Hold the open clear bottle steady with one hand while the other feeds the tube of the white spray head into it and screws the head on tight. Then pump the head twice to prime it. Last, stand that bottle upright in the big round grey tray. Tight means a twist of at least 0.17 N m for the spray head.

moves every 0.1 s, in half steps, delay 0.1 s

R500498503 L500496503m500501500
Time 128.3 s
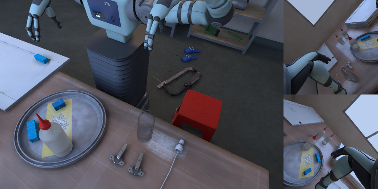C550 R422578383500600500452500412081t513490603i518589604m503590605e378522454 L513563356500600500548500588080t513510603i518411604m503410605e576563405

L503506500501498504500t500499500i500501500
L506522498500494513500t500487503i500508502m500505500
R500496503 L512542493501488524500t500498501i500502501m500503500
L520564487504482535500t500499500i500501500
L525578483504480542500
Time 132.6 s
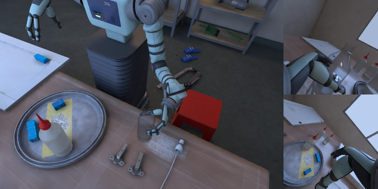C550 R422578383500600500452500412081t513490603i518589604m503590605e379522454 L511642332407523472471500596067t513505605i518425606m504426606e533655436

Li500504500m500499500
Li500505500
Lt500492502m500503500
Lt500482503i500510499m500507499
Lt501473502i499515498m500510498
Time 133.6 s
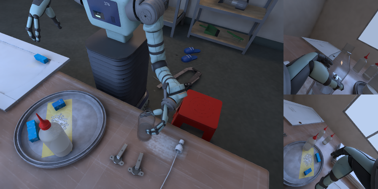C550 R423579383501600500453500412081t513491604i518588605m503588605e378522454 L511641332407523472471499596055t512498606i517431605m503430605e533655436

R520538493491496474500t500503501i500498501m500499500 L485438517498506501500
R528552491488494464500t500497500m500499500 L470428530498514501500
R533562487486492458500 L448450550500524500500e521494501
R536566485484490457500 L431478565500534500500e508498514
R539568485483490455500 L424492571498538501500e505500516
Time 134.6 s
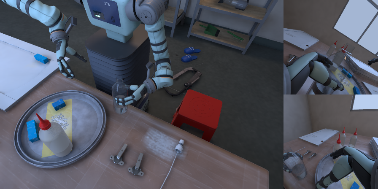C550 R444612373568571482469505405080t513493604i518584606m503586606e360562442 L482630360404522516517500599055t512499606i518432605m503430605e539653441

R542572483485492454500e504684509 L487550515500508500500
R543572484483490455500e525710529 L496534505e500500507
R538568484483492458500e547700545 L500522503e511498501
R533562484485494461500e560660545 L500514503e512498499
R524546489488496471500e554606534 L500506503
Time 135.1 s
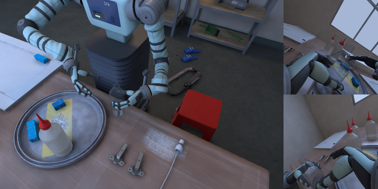C550 R456630368592535482480502402080t513493604i518584606m503586606e363611446 L479641363405522521522500598055t512499606i518432605m503430605e537654446

R515530493493500480500e540562522
R509514498496500488500e524530512
hold
hold
hold
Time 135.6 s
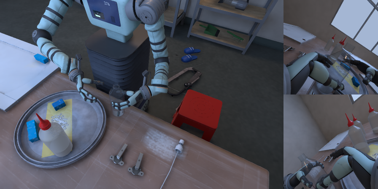C550 R459636367596522482481500402080t513493604i518584606m503586606e372626452 L479642363405522521521500598055t513499606i518432605m504431605e538654446

hold
hold
R500494503
hold
hold
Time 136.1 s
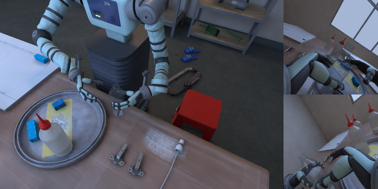C550 R459635367596522482481500402080t513493604i518584606m503586606e372627452 L479642363405522521521500598055t514499606i518432605m504431605e538654446

hold
hold
L500496503t499481500i499515498m500507499
hold
hold
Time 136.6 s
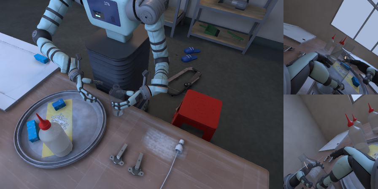C550 R459635367596522482481500402080t513493604i518584606m503586606e372626452 L479642363405522521521500598055t513499606i518432605m504431605e538654446

hold
hold
hold
hold
Lt499487501i500511499m500505499
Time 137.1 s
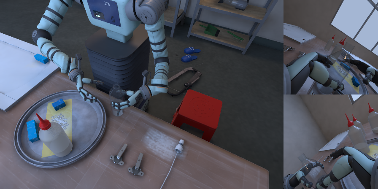C550 R459635367596522482481500402080t513493604i518584606m503586606e372626452 L479642363405522521521500598055t513499606i518432605m504431605e538654446

Lt500496501i500503500m500501500
Lt500501500i500499500m500499500
Li500499500m500499500
Lt500501500i500499500m500498500
Li500498500m500498500
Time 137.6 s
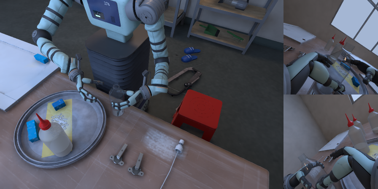C550 R459635367596522482481500402080t513493604i518584606m503586606e372626452 L479642363405522521521500598060t514502605i518429605m504429606e538654446

Lt500504499i500492500m500492500
Lt499506498i500485499m500485499
Lt499507498m500488499
Li500494500m500494500
R500496503 L503496500
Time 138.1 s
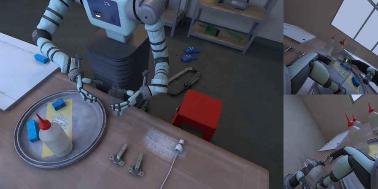C550 R459635367596522482481500402080t513493604i518584606m503586606e372626452 L479642363405522521521500598080t513509604i518414605m504415605e538654446

L519492498t500499500m500501500
L538490494t500493501i500504500m500503500
L561484488497502500500t500487501i500509500m500509500
L577482482492506496500t500485501i500511500m500512500e545480473
L569490475480516490500t500487500i500510499m500512500
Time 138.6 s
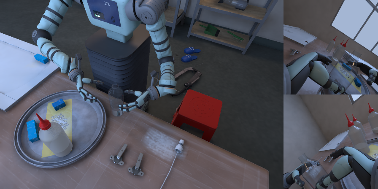C550 R459635367596522482481500402080t513493604i518584606m503586606e372626452 L490640360405524522523502597068t513502604i518421606m504420605e544651444

L554498471469524486500t500498500i499500500m500501500
L542500473462526484500t500491500i500505500m500503500
L538502474461526482500t500496500i500503500m500503500
L537502476462526484500t500493500i500504500m500503500
L537502476462526484500t501485498i500509499m500506499
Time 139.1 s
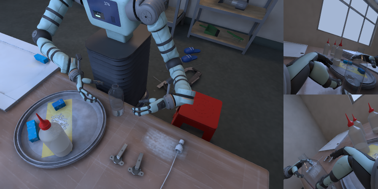C550 R459635367596522482481500402080t513493604i518584606m503586606e372626452 L504641352416545532546526585048t513490605i518430605m504429605e552645430

L537504476463526481500t500497500i500502500m500501500
L537504476463526481500t500504500m500501500e505472444
L537502476464528482500i500497500e502472443
L537502476464528482500
L537504476461526482500
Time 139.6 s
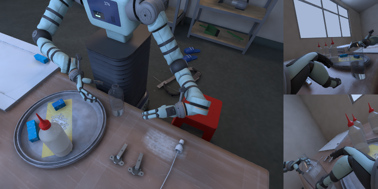C550 R459635367596522482481500402080t513493604i518584606m503586606e372627452 L516644345434568531571542557044t513489604i518432605m504431605e555638416

L536502478461526482500
L537502479464526482500
L537502479464526482500
L537504479463526481500
L537504479463528481500
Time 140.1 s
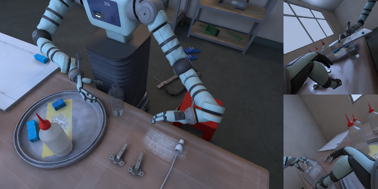C550 R459635367596522482481500402080t513493604i518584606m503586606e372627452 L527646338453587517588544520046t513490604i518432605m504431605e556629404

L537504479461528482500
L537504479461526482500
L537506479464526482500
L537504479464526482500
L538504481463526481500
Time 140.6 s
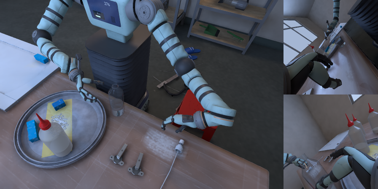C550 R459635367596522482481500402080t513493604i518584606m503586606e372627452 L538649330469595494594529482046t513490604i518432605m504431605e555622396

L538506481463526481500e496482485
L535506483465526484500e501482489
L532504486469522486500e498488491
L521500489476516488500e495494494
L512498493484510492500
